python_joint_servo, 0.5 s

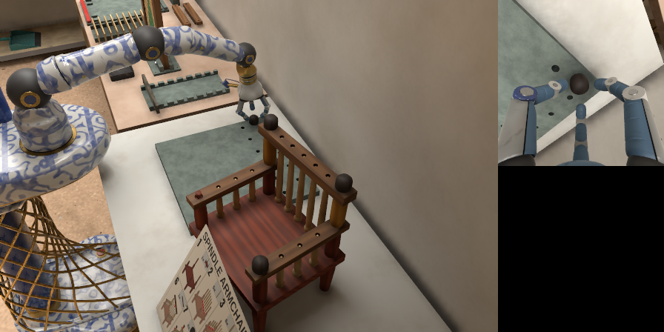R joints 0 73 12 46 -11 54 -8, 729 57 68, 14 5 -99, 95 28 15, 47, tips 0 -31 146, 28 15 146, -27 16 146. Torso joints 590. Base. Camera 229 -1195 1064, 26 68 -68, 93 -36 -1
arm.servo_j([0.005, 1.272, 0.201, 0.797, -0.188, 0.938, -0.145])
arm.gripper.move(0.047)
arm.move_thumb(0.000, -0.031, 0.146)
arm.move_index(0.028, 0.015, 0.146)
arm.move_middle(-0.027, 0.016, 0.146)
torso.move(0.590)
base.move(0.000, 0.000, 0.000)

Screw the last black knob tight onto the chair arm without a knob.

arm.servo_j([0.001, 1.320, 0.198, 0.770, -0.189, 0.917, -0.148])
arm.gripper.move(0.032)
arm.move_thumb(0.000, -0.024, 0.146)
arm.move_index(0.022, 0.013, 0.146)
arm.move_middle(-0.020, 0.011, 0.146)
